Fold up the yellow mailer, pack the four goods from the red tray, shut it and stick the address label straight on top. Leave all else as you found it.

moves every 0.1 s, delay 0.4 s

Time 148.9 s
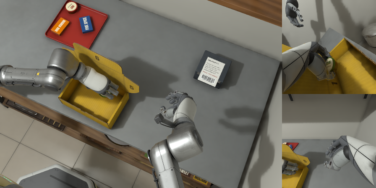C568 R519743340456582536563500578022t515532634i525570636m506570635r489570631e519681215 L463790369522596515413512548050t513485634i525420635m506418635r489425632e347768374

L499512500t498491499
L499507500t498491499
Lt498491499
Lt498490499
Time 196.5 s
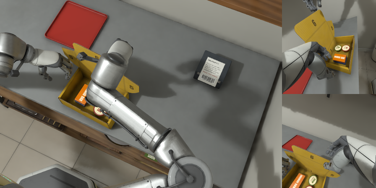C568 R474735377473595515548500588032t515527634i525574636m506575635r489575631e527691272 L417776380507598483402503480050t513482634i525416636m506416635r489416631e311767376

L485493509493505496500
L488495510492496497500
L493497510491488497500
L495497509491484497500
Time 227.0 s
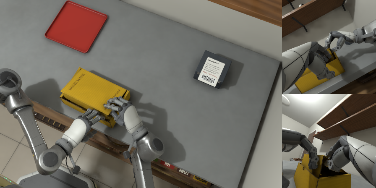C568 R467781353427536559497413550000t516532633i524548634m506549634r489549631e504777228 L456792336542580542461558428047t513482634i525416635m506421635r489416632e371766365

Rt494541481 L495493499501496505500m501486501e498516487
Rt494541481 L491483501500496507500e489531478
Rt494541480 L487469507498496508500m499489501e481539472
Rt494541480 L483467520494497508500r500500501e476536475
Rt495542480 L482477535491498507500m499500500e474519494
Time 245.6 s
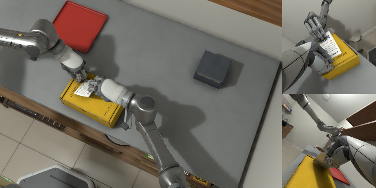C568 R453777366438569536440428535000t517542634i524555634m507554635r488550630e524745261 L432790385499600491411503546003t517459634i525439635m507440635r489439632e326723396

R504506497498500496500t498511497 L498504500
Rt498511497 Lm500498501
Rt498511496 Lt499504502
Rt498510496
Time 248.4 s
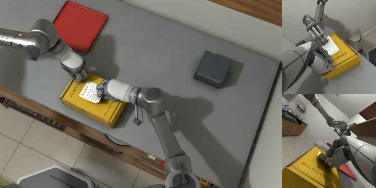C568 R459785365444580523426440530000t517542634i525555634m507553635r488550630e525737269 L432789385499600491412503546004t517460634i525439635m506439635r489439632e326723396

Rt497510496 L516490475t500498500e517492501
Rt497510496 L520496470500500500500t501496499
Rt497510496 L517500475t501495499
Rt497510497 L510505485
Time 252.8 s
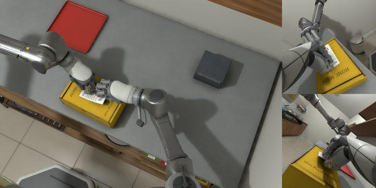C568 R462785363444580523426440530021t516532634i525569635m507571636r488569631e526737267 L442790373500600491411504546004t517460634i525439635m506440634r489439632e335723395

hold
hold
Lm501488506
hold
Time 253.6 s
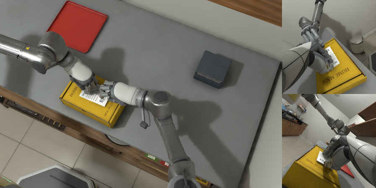C568 R465784362444580523426440530020t516532634i525569635m506569636r488569631e527736265 L442790373500600491411504546004t517460634i525439635m506440634r489439632e335723395

R509500494499502499500
R520500488498503497500 L498509499m500486507
R530500481498504496500 L497502498
R537501476497504494500 L496496497
R537506475496504492500 L494498492t500501500m501486506
R532513478496504491500 L494503488t499503501m501491503
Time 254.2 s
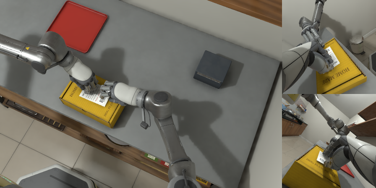C568 R467784361445580523426441531020t516532634i525569635m506569636r488569631e527735264 L442790373500600491411504546004t517460635i525439635m507440635r489439632e335723395

R518524486495503489500 L503506486t499504501m501495501
R505533495493501488500 L515507485m501497500
R496528502495500491500 L524507484m501497501e528503496
R493517505497499495500 L528505484m501495502e533504494
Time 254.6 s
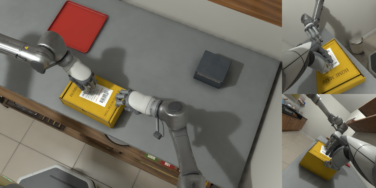C568 R483786352454586522423449538020t516532634i525569635m506569636r488569631e530728253 L441789372500600491411504546004t518456634i525439635m506432640r489439632e334722396

R495506503 L529503483e532505493
R496502500500500499500 L525502485
R496501500m501504501 L510495498m500490504
Rm501505501 L494488513m500490504
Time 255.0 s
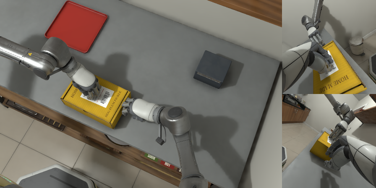C568 R487798349468593517418464543020t516532634i525569635m506569635r488569631e530727254 L447790366499600491411504546003t517460635i525439635m507440635r489439632e340723395

L477490528m500496501
Rm500503501 L467496534m500505498
L469501530m500508497
Rm500502501 L479504521
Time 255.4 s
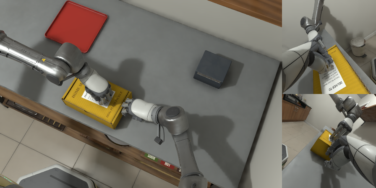C568 R487800349469594516417465544019t516532634i525569635m506566635r488569631e529727255 L457789362499600491411503546006t517460635i525439635m507436637r489439632e350723393

L494508508
Rm500501500 L507510498e512504498
L518507489
Rm500499500 L524504485
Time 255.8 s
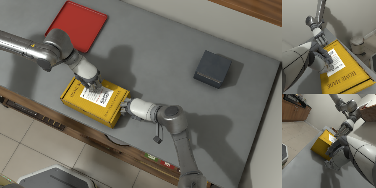C568 R486800349469594516417466544021t516532634i525569635m507570636r488569631e529727255 L446787375500600490411504546006t517460635i525439635m507436637r489439632e338722395

Rm500499500 L528504483
Rm500499500 L528504483t501497499
L526504484m499498501
L521504486t501495499
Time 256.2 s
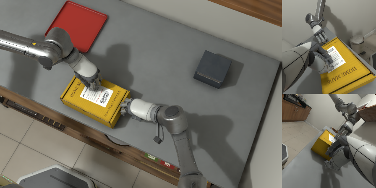C568 R486800349469594516417465544021t516532634i525569635m507570636r488569631e529727255 L448790375499600491411504546005t517461635i525439635m507441635r489439632e341723395

L512504491m499497501
Lm500496501
hold
Lt501496499m501496502
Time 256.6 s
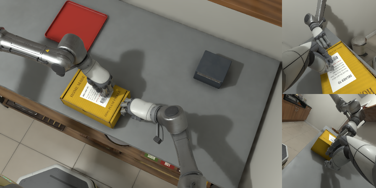C568 R486800349469594516417465544020t516532634i525569635m507569636r488569631e529727255 L459790369498600491411503546005t517462635i525439635m507441635r489439632e353724392

R500498499t500498500i500502500m500501500r500502500 L499502498t500499499i500498500m501495502r500498500
R506491496t499495500i500505500m500505500r500505500 L495493498t500503499i500495500m501491502r500495500e497494502
R511483492t499492500i500508500m500508500r500508500 L489483499499499499500t499509500i500492500m501485502r500491500
R512473488500504500500t498490500i500510500m500510500r500510500 L475475504500496497500t498512500i500490500m500488500r500490500
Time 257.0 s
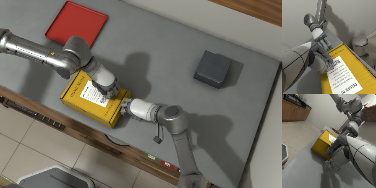C568 R486800349469594516417466544020t516532634i525569635m507569636r488569631e529727255 L463790367499600491411503546004t517460635i525439635m506440635r489439632e356725391

R510467485500509500500t498489500i500511500m500511500r500511500 L461474508500492495500t498513501i500489500m500492499r500489500
R506467484500513499500t498489500i500511500m500511500r500511500 L453479512500489493500t498513500i500488500m499493499r500489500
R501471485500516500500t499491500i500509500m500508500r500508500 L450485513500487492500t498512500i500488500m500492499r500489500
R499473487500517500500i500505500 L450488513500487492500t498511500i500489500m500490500r500489500
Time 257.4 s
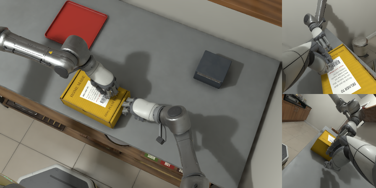C568 R490797348469594516417465544029t515528634i525573635m507574636r488574631e530725253 L461787367499600490411504546013t517462634i525435635m507431636r489434632e354722392

R499473487500517500500 L450488513500487492500t498509500i500491500m500491500r500491500
R499473487500516500500 L449488514500486492500
R499475487500515501500 L449488514499486492500
R498479489500513501500 L450489513499487492500
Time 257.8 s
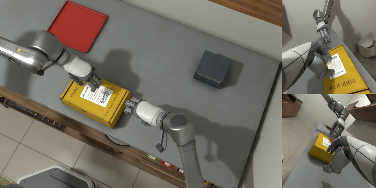C568 R493783342473594521426466558055t513515634i525587635m507587636r488587631e530713239 L443777372511599492406513532041t514478634i525420635m506420635r489420632e328719396

R498485492500509500500 L452490513500487492500
R499492496501505500500 L460492511500489494500
R500498498 L471494508500492496500
R500500499500500500500 L485497505
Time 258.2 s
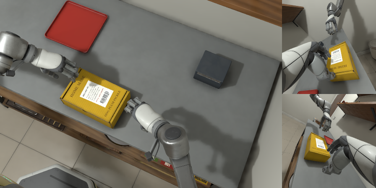C568 R493772337479594527443466575059t512513634i525588635m507588636r488589631e527701227 L422772378524597496404524512058t513486634i525412635m506411635r489411632e298723391

L495499501500499499500
hold
hold
hold
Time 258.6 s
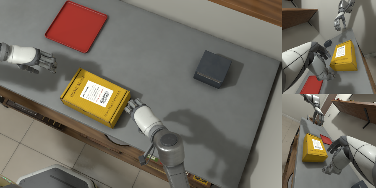C568 R493768335481594529450465579059t512513634i525588635m507588636r488589631e526697222 L406768383534594501406534497059t512487634i525411635m506411635r489411632e277725381

hold
R499498499
R499498499
hold
hold
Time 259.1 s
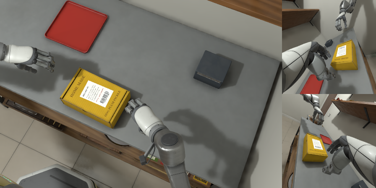C568 R493768335481594529450466579059t512513634i525588635m507588636r488589631e526697222 L405768383534594501406534496059t512487634i525411635m506411635r489411632e276725380

hold
hold
hold
hold
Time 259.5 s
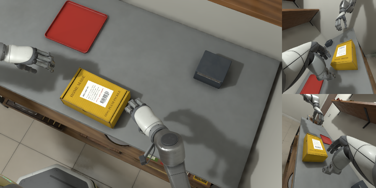C568 R493768335481594529450466579059t512513634i525588635m507588636r488589631e526696222 L405768383534594501406534496059t512487634i525411635m506411635r489411632e276725380

hold
hold
hold
hold
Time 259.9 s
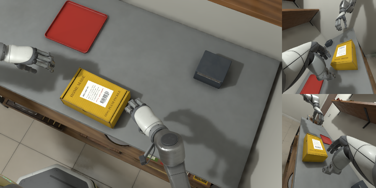C568 R493768335481594529450466579059t512513634i525588635m507588636r488589631e526696222 L405768383534594501406534496059t512487634i525411635m506411635r489411632e276725380

hold
hold
hold
hold
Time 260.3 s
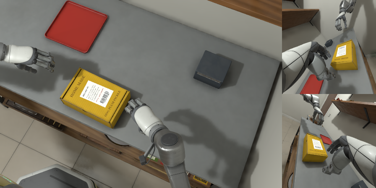C568 R493768335481594529450466579059t512513634i525588635m507588636r488589631e526696222 L405768383534594501406534496059t512487634i525411635m506411635r489411632e276725380

done
